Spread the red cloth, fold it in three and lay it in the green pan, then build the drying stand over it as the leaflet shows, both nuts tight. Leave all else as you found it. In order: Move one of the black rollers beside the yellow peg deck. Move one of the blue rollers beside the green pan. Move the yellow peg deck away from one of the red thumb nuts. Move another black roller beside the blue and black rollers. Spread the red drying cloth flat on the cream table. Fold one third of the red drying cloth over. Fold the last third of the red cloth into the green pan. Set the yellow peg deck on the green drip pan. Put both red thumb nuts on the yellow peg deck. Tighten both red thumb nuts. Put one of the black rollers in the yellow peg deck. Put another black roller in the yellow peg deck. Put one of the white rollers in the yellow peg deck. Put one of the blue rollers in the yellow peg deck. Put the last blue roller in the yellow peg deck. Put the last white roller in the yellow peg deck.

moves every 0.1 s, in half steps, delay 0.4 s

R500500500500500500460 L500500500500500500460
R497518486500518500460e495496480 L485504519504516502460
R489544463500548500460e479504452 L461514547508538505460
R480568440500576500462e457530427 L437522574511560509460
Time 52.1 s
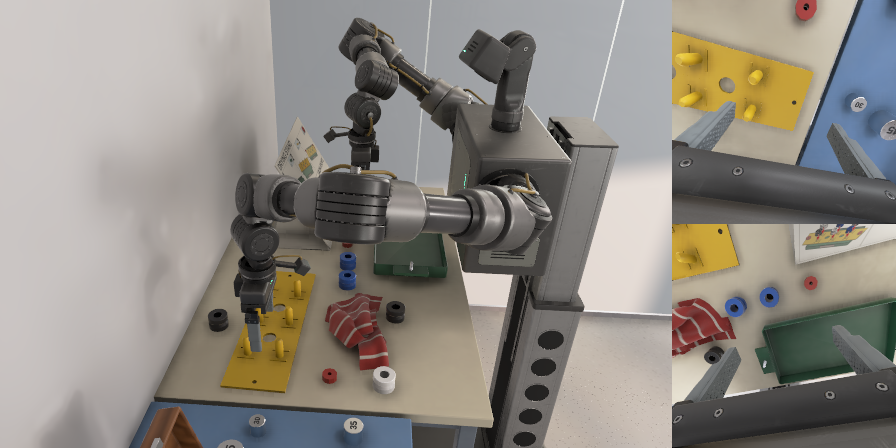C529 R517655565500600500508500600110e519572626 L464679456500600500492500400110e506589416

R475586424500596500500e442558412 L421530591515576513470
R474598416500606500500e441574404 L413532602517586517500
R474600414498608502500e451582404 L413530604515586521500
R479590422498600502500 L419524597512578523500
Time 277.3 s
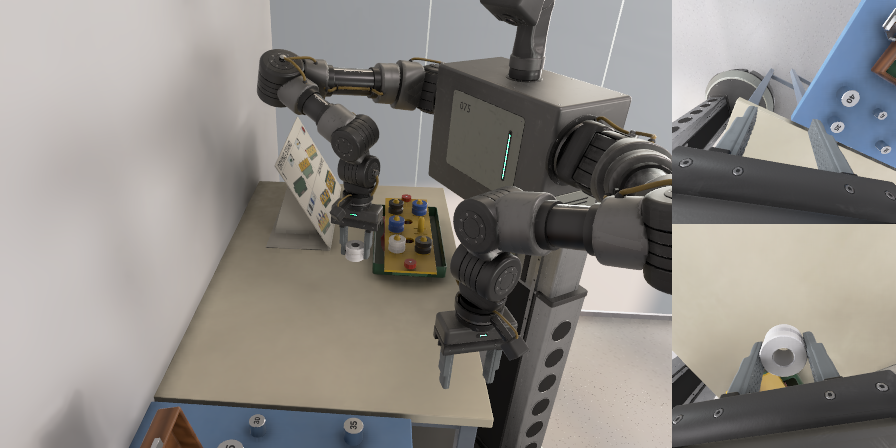C529 R513674517498600495406500534045e470577551 L553661403500600500401500484062e591569362

B497500480
B495500468
L498498503 B493500458
R500500504500502500500 B491500449
B490500440
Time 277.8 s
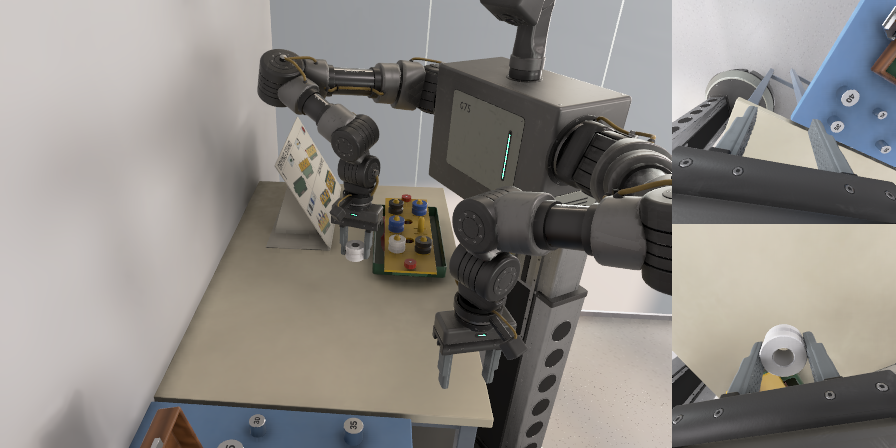C529 R513674518498600495407500536045e471577554 L551661404500600500401500485062e587569363

R501498503 L501500503 B489501432
B489501427
B488501423
L499498502 B487501421
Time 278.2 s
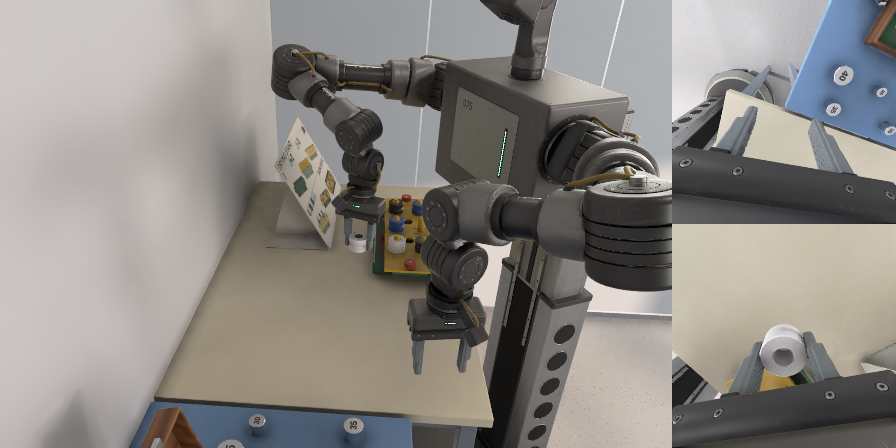C529 R516674531497600496412500548045e481577574 L540661413500600500400500498062e568569368

R502500500 B486501417
B487501419
B487501419
B488501421
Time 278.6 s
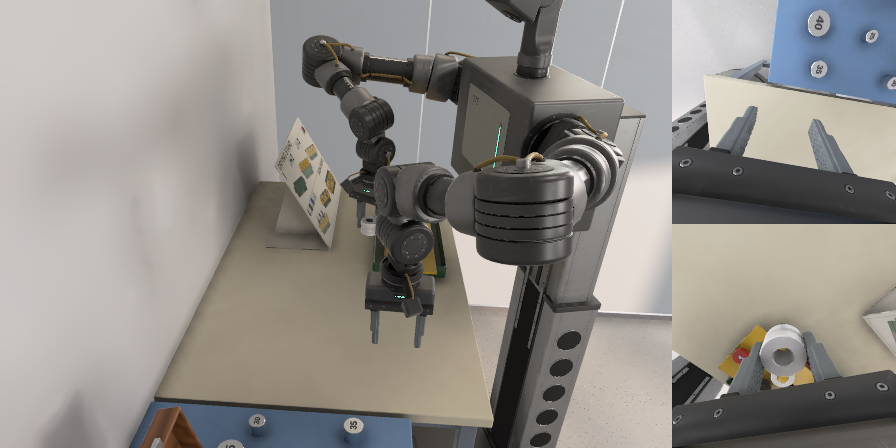C529 R526674552497600496425500566045e502577603 L523661432500600500402500520062e540569382

B488501427
B489501433
L502500498 B490501440
B492501448
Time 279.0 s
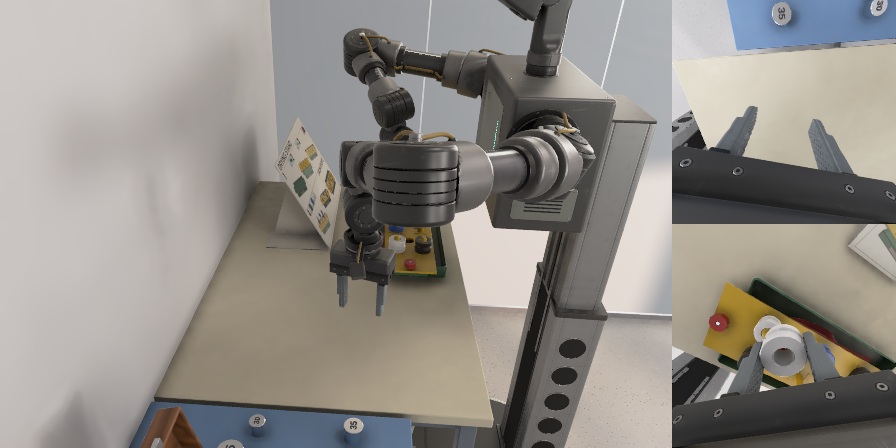C529 R542674571496600497443500582045e529577626 L510661455500600500409500542062e515568403

B493501456
R498500499 L500500498 B495500468
B496500478
B498500488
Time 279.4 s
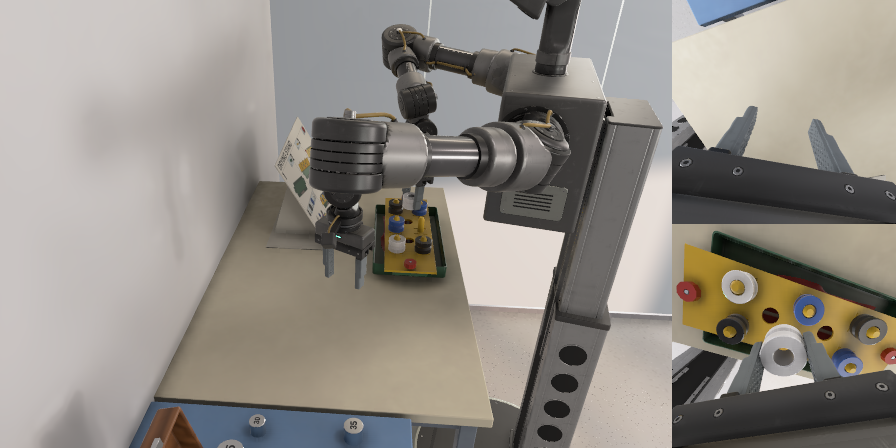C529 R558674584495600498460500592045e554577639 L504660476500600500419500559062e500568422

R499498496 L501500496
hold
hold
hold
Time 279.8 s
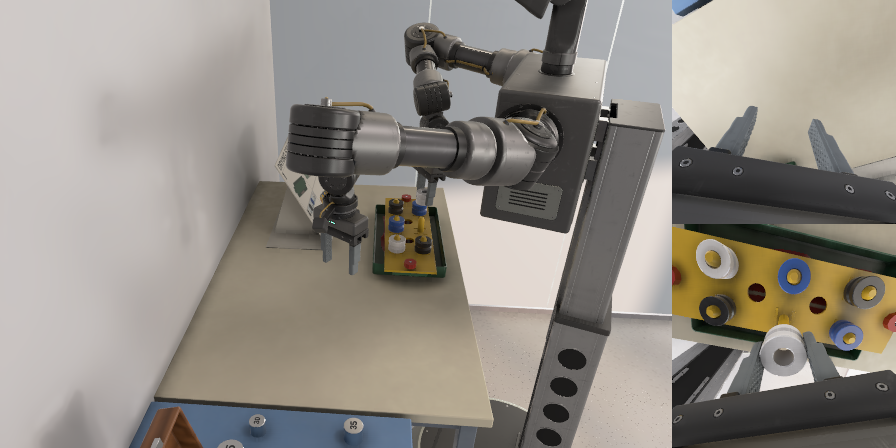C529 R566674589495600498468500595045e565577643 L503660486500600500425500566062e495568430

L501500502
hold
hold
R500504500
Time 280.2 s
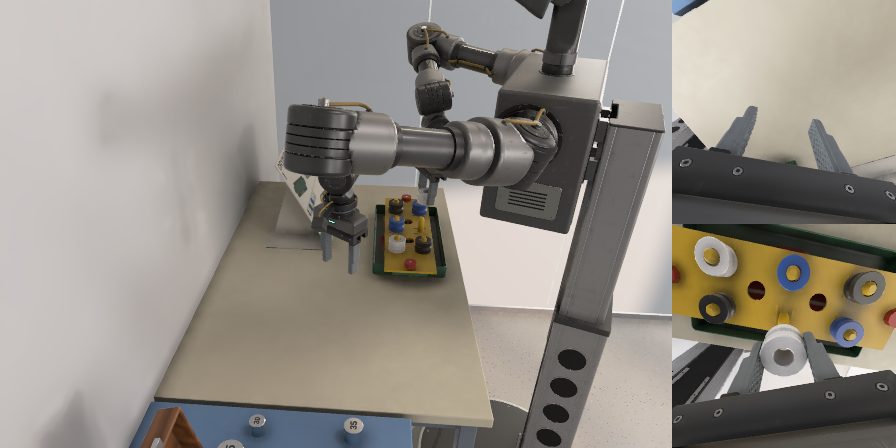C529 R565674588495600499468500595045e565577643 L503661485500600500425500566062e495568430

R495526497500498500500
R491552497500496500500
R491560499
R496556499
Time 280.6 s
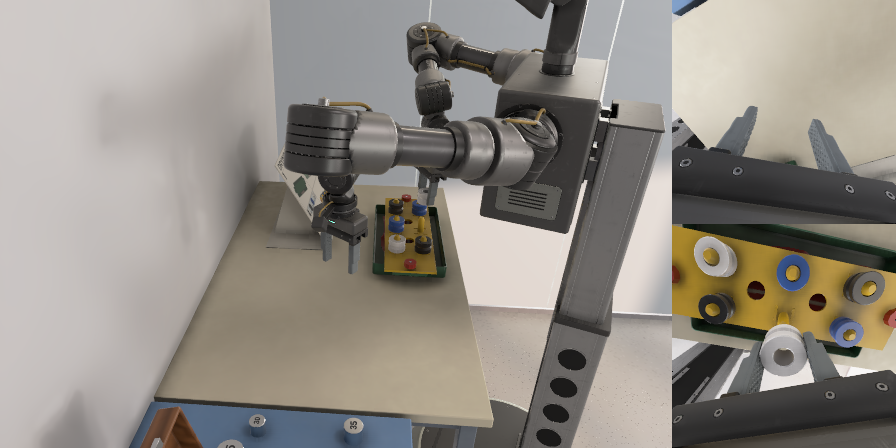C529 R565674588495600499468500595045e565578643 L503661486500600500425500566062e495569430

R500552500
R502550499
R502550499
R500548500500500500512
